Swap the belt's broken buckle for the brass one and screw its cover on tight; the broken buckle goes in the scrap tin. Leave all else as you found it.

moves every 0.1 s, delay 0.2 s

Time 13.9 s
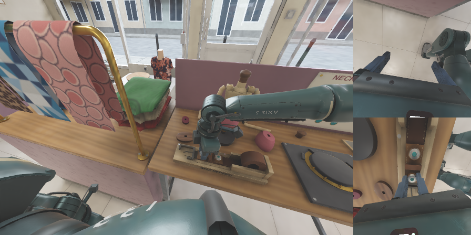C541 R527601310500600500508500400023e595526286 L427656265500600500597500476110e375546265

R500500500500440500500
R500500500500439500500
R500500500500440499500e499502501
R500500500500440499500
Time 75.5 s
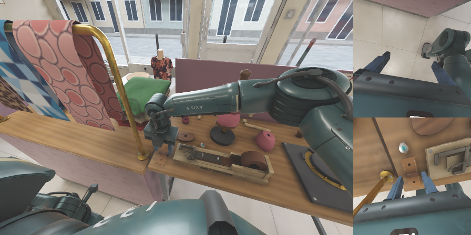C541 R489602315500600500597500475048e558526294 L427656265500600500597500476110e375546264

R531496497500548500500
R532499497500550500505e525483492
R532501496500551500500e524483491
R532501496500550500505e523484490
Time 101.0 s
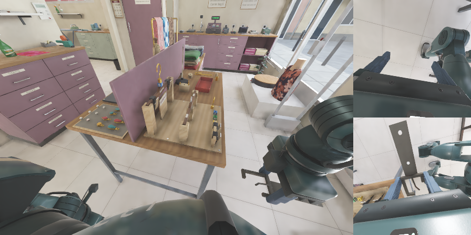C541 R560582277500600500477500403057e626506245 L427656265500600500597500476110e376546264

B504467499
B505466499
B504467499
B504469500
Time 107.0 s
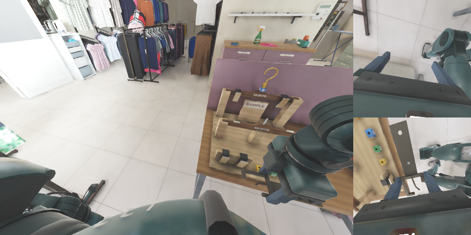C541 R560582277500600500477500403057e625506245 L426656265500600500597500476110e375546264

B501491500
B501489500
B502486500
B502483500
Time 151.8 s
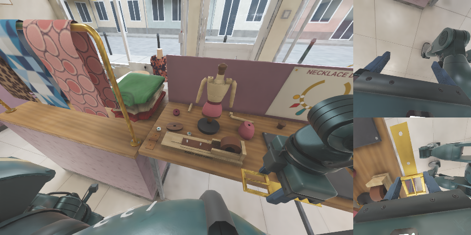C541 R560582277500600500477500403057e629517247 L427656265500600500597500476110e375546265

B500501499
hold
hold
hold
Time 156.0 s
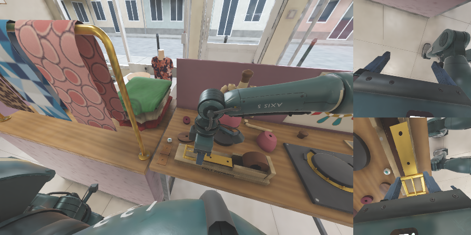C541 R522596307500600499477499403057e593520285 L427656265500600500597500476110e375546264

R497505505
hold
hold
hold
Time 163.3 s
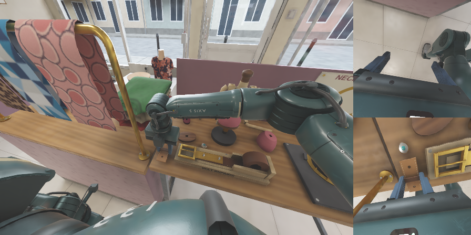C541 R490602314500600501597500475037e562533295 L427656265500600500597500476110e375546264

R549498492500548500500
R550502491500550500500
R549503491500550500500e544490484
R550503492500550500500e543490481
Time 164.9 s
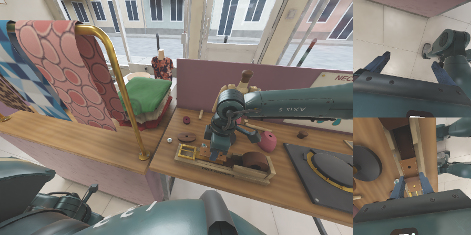C541 R535597308500600500477500403037e603523281 L427656265500600500597500476110e375546265

R500500500
hold
hold
R500502500
R501504500
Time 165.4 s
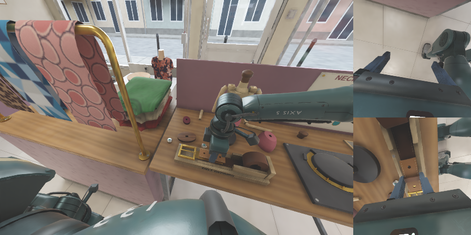C541 R535599308500600500477500403037e603524281 L427656265500600500597500476110e375546265

R501505500
R500504500
R500505500
R500505500
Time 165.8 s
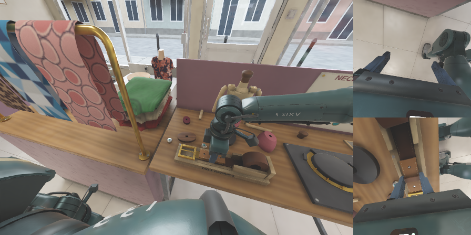C541 R535601308500600500477500403037e603525281 L427656265500600500597500476110e375546265

R500505500
R500505500
R500505500
R500505500
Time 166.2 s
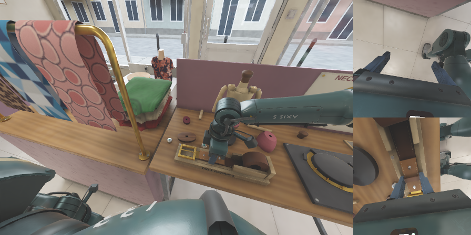C541 R535602308500600500477500403037e603526282 L427656265500600500597500476110e375546265

R500500500500500500500
hold
hold
hold
hold
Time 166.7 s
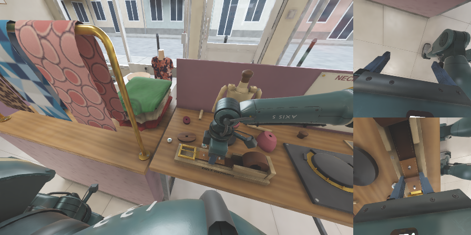C541 R535603308500600500477500403037e602526282 L426656265500600500597500476110e375546265

hold
R500500500500500500510
hold
hold
hold
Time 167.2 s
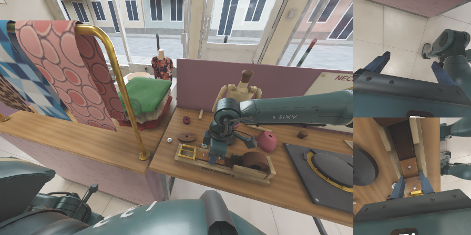C541 R535603308500600500477500403038e602526282 L427656265500600500597500476110e375546265

hold
hold
R500489500500500501500
R497480501500498501497
R486479508500485500500
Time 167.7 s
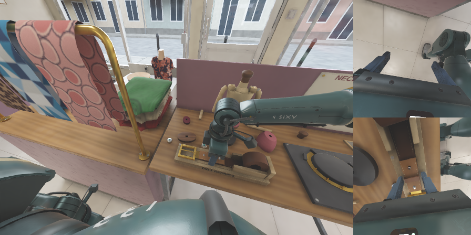C541 R535603308500600500477500403047e602526282 L427656265500600500597500476110e375546265

R473484517500471500500
R463492522500460500500
R459498525500454500495
R457500526500452500500
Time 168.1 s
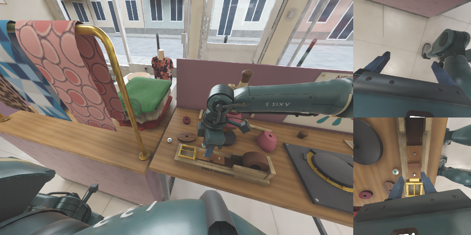C541 R527594313499600500505500400044e598524284 L427656265500600500597500476110e375546265

R456500526500452500500
R457500526501453500500
R457500526501453500496
R462503523501458500500
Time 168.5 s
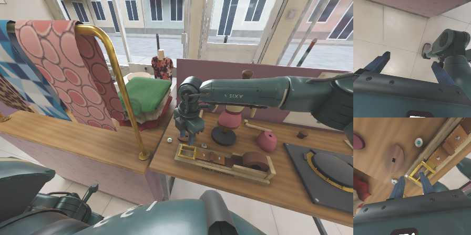C541 R511594321500600499560500420039e580528292 L427656265500600500597500476110e375546265

R469506519500465500500
R482511512500479500500
R494513505501492500500
R500510501
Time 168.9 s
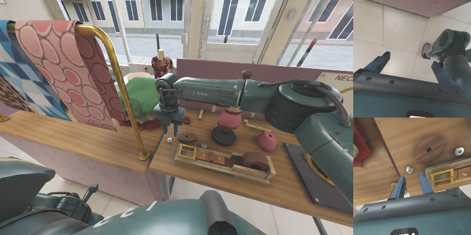C541 R494596331500600499596500473035e561533295 L427656265500600500597500476110e375546265

hold
hold
hold
R500507500
R500515500500500500497
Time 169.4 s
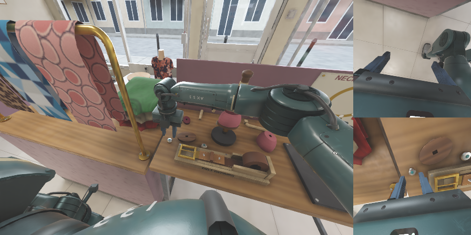C541 R493599332500600500597500476035e558535295 L427656265500600500597500476110e375546265

R500519500
R500519500
R500516500
R500513500
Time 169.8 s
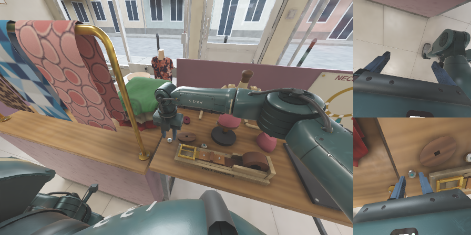C541 R493604332500600500597500476035e558538295 L427656265500600500597500476110e375546265

R500507500
hold
hold
R500500500500499500468
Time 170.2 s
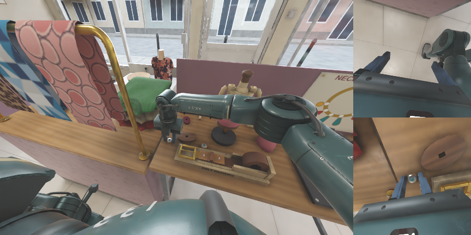C541 R493610332500600500597500476032e558541295 L427656265500600500597500476110e375546265

hold
hold
hold
hold
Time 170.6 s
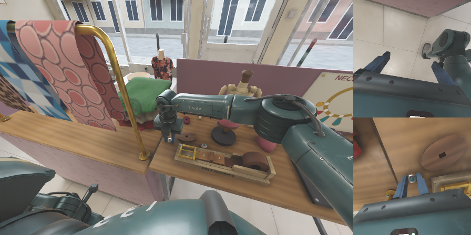C541 R493610332500600500597500477024e558541295 L427656265500600500597500476110e375546265

hold
R500489500
R501477499
R505466497500496501500
R512465493500488500500
R525475485500475500500e532481497
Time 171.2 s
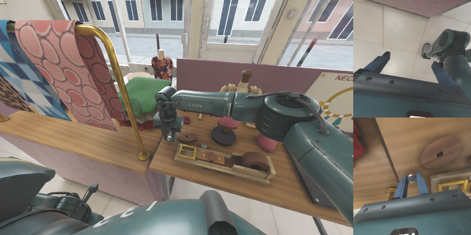C541 R493607332500600500597500477023e558539295 L427656265500600500597500476110e375546265

R536490476499463500500e545488494
R543499472499457500500
R544502472499456500500
R540503474500459499500
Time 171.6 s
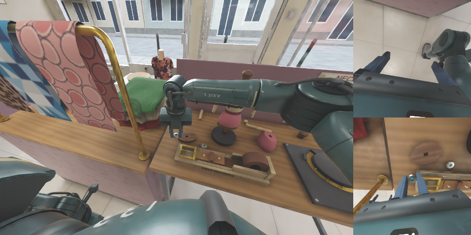C541 R503595326499600501599501510023e571532294 L427656265500600500597500476110e376546265

R536504476500463499500
R527503482499473499500
R518502488499482500500
R508501494499490500500
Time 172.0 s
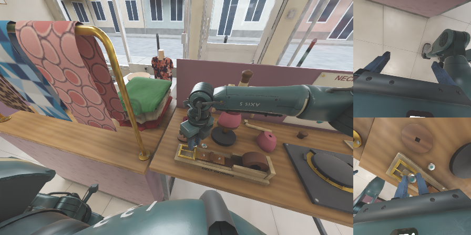C541 R520596315499600501576500565023e591532289 L426656265500600500597500476110e375546265

hold
R500500500
hold
R501500500
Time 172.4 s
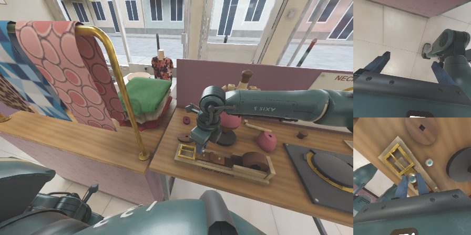C541 R525596312499600500564501577023e596532287 L426656265500600500597500476110e375546265

R505501496
R508503492
R508506492
R504507496
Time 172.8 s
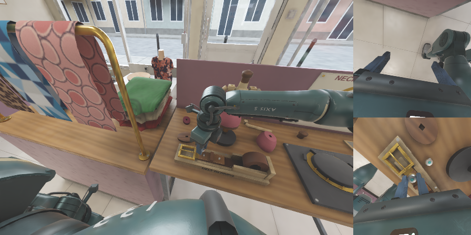C541 R526597312500600500564501577023e597532286 L427656265500600500597500476110e376546265

R502505499
hold
hold
hold
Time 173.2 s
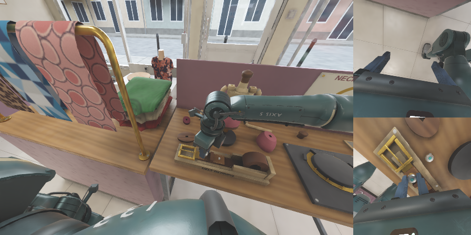C541 R528599310500600500564500577023e599533285 L427656265500600500597500476110e376546265

R499501500
R499502500
R499504499
R500504499
R500504500
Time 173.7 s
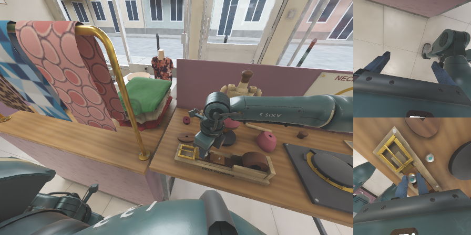C541 R528599310500600500564501577023e599534285 L427656265500600500597500476110e376546265

R500505500500500500500
R500504499
R500505499
hold
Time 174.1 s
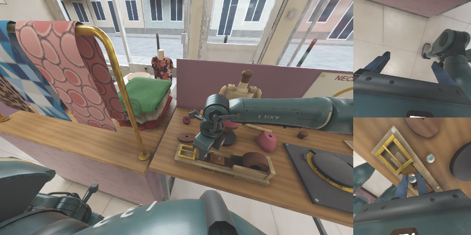C541 R528601310500600500564500577023e599535285 L427656265500600500597500476110e376546265

R500500500
hold
hold
hold
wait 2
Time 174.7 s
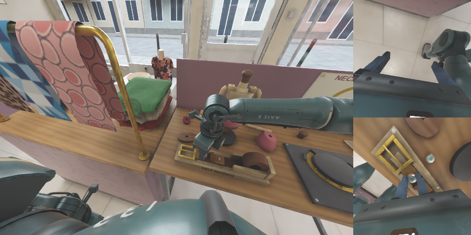C541 R528601310500600500564500577023e599535285 L427656265500600500597500476110e376546265

hold
R500500499500503500500
R500500499500515500500
R500500499500530500500
R500500500500544500500
R500500500500552500500
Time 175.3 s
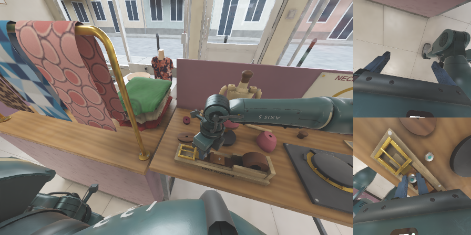C541 R528601309500600500574500567023e599535285 L427656265500600500597500476110e376546265

R500500499500555500500
R500500499500557500500e499495500
R500501499500557500500
R500501500500556500500
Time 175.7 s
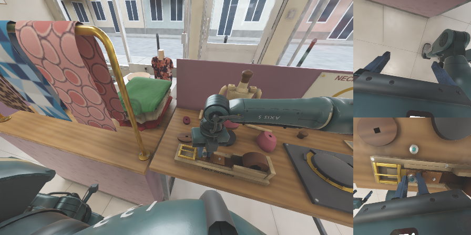C541 R528601310500600500600500508023e599535285 L427656265500600500597500476110e376546265

R500501500500557500500
R499501500500558500500
R499501500500557500500
R499501500500557500500e500496500
